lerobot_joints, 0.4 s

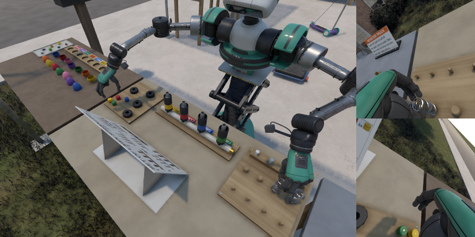R joints 103 55 -91 68 -108 57 -149, 690 -412 106, 0 -2 -100, 97 -22 0, 68, tips 15 6 124, 24 88 126, 6 89 125, -10 40 66, -21 39 60. L joints 83 78 -73 100 56 -67 57, 569 452 81, 0 0 -100, -87 -50 0, 22, tips 15 -27 125, 24 -64 126, 6 -65 126, -10 -40 66, -21 -39 60. Torso joints 180. Base. Camera 991 375 699, -48 -48 -73, -67 74 -3
{"right_j1.pos": 102.7, "right_j2.pos": 55.4, "right_j3.pos": -91.1, "right_j4.pos": 68.4, "right_j5.pos": -108.5, "right_j6.pos": 57.2, "right_j7.pos": -148.8, "right_grip.pos": 71, "right_thumb_x.pos": 15.1, "right_thumb_y.pos": 5.8, "right_thumb_z.pos": 124.4, "right_index_x.pos": 23.9, "right_index_y.pos": 88.4, "right_index_z.pos": 125.6, "right_middle_x.pos": 6.2, "right_middle_y.pos": 88.8, "right_middle_z.pos": 125.3, "right_ring_x.pos": -10.1, "right_ring_y.pos": 40.4, "right_ring_z.pos": 66.4, "right_little_x.pos": -21.0, "right_little_y.pos": 39.4, "right_little_z.pos": 59.7, "left_j1.pos": 83.4, "left_j2.pos": 78.4, "left_j3.pos": -72.9, "left_j4.pos": 99.5, "left_j5.pos": 56.1, "left_j6.pos": -67.2, "left_j7.pos": 56.9, "left_grip.pos": 23, "left_thumb_x.pos": 14.7, "left_thumb_y.pos": -27.0, "left_thumb_z.pos": 124.8, "left_index_x.pos": 23.6, "left_index_y.pos": -64.0, "left_index_z.pos": 125.9, "left_middle_x.pos": 6.4, "left_middle_y.pos": -64.9, "left_middle_z.pos": 125.5, "left_ring_x.pos": -9.6, "left_ring_y.pos": -39.9, "left_ring_z.pos": 66.3, "left_little_x.pos": -21.0, "left_little_y.pos": -39.2, "left_little_z.pos": 59.8, "t1.pos": 180.3, "forward.pos": 0.0, "left.pos": 0.0, "turn_left.pos": 0.0}

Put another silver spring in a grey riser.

{"right_j1.pos": 102.7, "right_j2.pos": 55.4, "right_j3.pos": -91.1, "right_j4.pos": 68.4, "right_j5.pos": -108.5, "right_j6.pos": 57.2, "right_j7.pos": -148.8, "right_grip.pos": 71, "right_thumb_x.pos": 15.2, "right_thumb_y.pos": 5.5, "right_thumb_z.pos": 124.4, "right_index_x.pos": 23.8, "right_index_y.pos": 88.6, "right_index_z.pos": 125.6, "right_middle_x.pos": 6.0, "right_middle_y.pos": 89.3, "right_middle_z.pos": 125.3, "right_ring_x.pos": -10.2, "right_ring_y.pos": 40.7, "right_ring_z.pos": 66.0, "right_little_x.pos": -21.5, "right_little_y.pos": 39.4, "right_little_z.pos": 59.0, "left_j1.pos": 83.9, "left_j2.pos": 78.3, "left_j3.pos": -72.5, "left_j4.pos": 99.6, "left_j5.pos": 56.5, "left_j6.pos": -68.0, "left_j7.pos": 56.5, "left_grip.pos": 7, "left_thumb_x.pos": 15.7, "left_thumb_y.pos": -34.3, "left_thumb_z.pos": 122.8, "left_index_x.pos": 23.7, "left_index_y.pos": -60.8, "left_index_z.pos": 125.1, "left_middle_x.pos": 6.5, "left_middle_y.pos": -63.0, "left_middle_z.pos": 124.8, "left_ring_x.pos": -9.6, "left_ring_y.pos": -39.9, "left_ring_z.pos": 63.3, "left_little_x.pos": -21.1, "left_little_y.pos": -39.2, "left_little_z.pos": 56.8, "t1.pos": 180.3, "forward.pos": 0.0, "left.pos": -0.1, "turn_left.pos": 0.0}
